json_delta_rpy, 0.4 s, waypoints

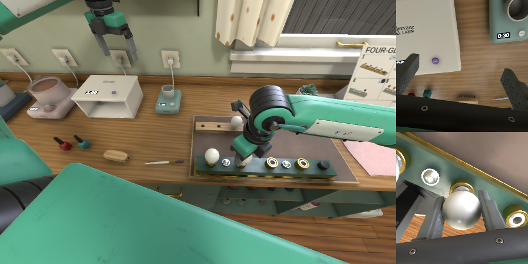R 380 -39 954, 0 0 -100, 81 -58 0, 43. L 555 468 1119, 0 0 -100, 0 -100 0, 110. Base. Camera 126 26 1370, 58 20 -79, 32 -95 0

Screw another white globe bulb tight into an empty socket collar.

{"right": {"position": {"x": 0.5, "y": -0.4, "z": -0.8}, "rotation": {"roll": 0.1, "pitch": -0.1, "yaw": -53.7}, "grip": 0.34}, "left": {"position": {"x": 0.1, "y": 0.1, "z": -0.5}, "rotation": {"roll": 0.1, "pitch": 0.1, "yaw": 0.0}}, "base": {"forward": 0.0, "left": -0.1, "turn_left": 0.0}}
